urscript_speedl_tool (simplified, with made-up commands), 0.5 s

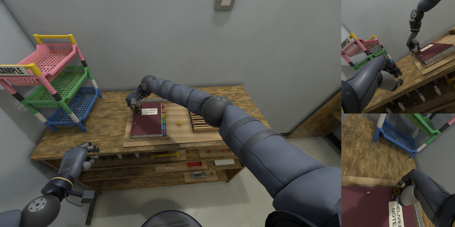R -188 549 513, 0 100 0, -91 0 42, 10, tips 15 29 125, 16 63 126, 7 45 70, -10 42 61, -22 40 55. L -292 510 241, 7 82 57, 7 56 -82, 8, tips 15 -35 124, 21 -58 126, 4 -58 125, -12 -59 122, -28 -61 109. Base. Head -8 48. Camera 612, 0 75 66, 100 0 0

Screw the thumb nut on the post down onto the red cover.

right: speedl(in_tool([0.000, 0.000, 0.000, 0.00, 0.00, 0.00]), a=5)
right: rq_move(216)
right: set_thumb([-0.030, -0.037, 0.009])
right: set_index([0.015, 0.038, 0.009])
right: set_middle([0.000, 0.000, 0.000])
right: set_ring([0.000, 0.000, 0.000])
right: set_little([0.000, 0.000, 0.000])
left: speedl(in_tool([0.000, 0.000, 0.000, 0.00, 0.00, 0.00]), a=5)
left: rq_move(233)
left: set_thumb([0.000, 0.000, 0.000])
left: set_index([0.000, 0.000, 0.000])
left: set_middle([0.000, 0.000, 0.000])
left: set_ring([0.000, 0.000, 0.000])
left: set_little([0.000, 0.000, 0.000])
set_base([0.000, 0.000, 0.000])
set_head([0.00, 0.00])
